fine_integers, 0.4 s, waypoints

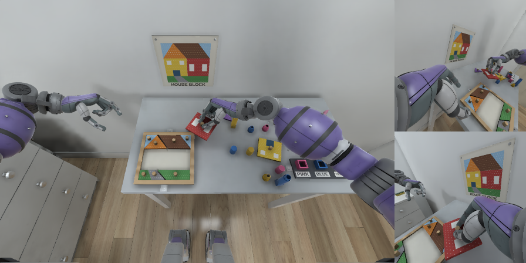R 434 -20 109, -27 66 -70, 90 43 6, 3, tips 15 31 124, 16 55 126, 6 44 68, -10 42 61. L 425 298 136, -38 -66 -64, -87 50 0, 38, tips 15 -10 124, 15 -83 125, 6 -44 74, -10 -40 66. Base. Head 0 59. Camera 103 0 592, 52 0 -86, 0 -100 0
43380,-1994,10877,-12688,-20836,-6026,326,1513,3097,12423,1623,5480,12605,619,4366,6847,-965,4151,6089,42464,29763,13590,11645,-20181,5400,3846,1511,-984,12436,1511,-8296,12536,641,-4364,7394,-992,-4000,6605,0,0,0,8,10287

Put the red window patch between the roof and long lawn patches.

36058,5000,6970,-8303,-22562,-4524,43,1552,3609,12294,1735,4893,12369,617,4365,6835,-963,4153,6081,42448,29752,13567,11646,-20177,5407,3856,1511,-968,12450,1514,-8316,12537,570,-4375,7405,-991,-4000,6615,13,-11,-5,7,10284
